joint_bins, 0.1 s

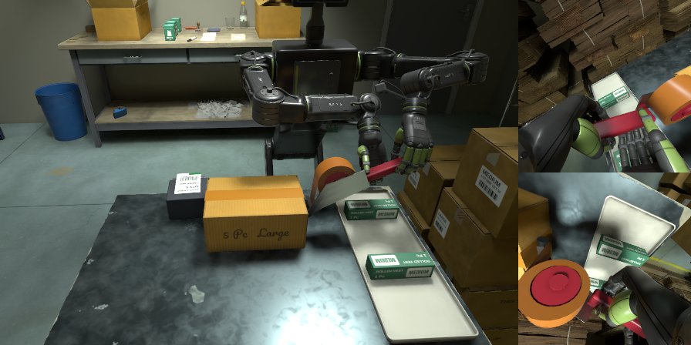R joints 86 -1 -93 94 38 -96 -63, 529 62 166, 96 -27 -10, -3 26 -96, 16, tips 16 30 125, 20 61 126, 4 60 126, -12 58 120, -28 56 109. L joints 102 46 -95 107 71 -66 70, 536 135 199, -1 -21 -98, -100 0 1, 28, tips 14 -23 124, 20 -65 125, 4 -66 125, -12 -62 121, -28 -64 109. Torso joints 370. Base. Camera 1319 -288 680, -85 6 -53, 7 100 0

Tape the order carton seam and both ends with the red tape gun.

127 123 128 122 128 129 128 3 128 128 128 128 128 128 128 128 128 128 128 128 128 128 128 127 132 128 129 128 129 125 36 128 128 128 128 128 128 128 128 128 128 128 128 128 128 128 128 128 128 128
